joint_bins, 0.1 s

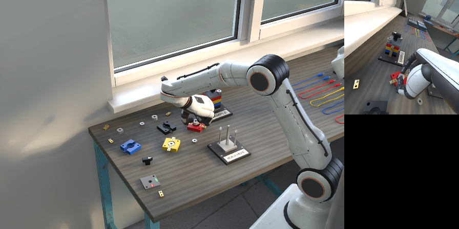R joints -3 32 93 -68 83 121, 658 -136 30, 23 -15 -96, -44 -90 4, 7, tips 25 46 155, 25 84 157, 9 64 89, -14 61 80, -31 59 73. Torso joints 348. Base. Camera -245 1021 1128, 54 -60 -59, -74 -67 0

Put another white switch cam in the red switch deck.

128 128 127 129 128 127 0 128 128 128 128 128 128 128 128 128 128 128 128 128 128 128 128 128 128 128
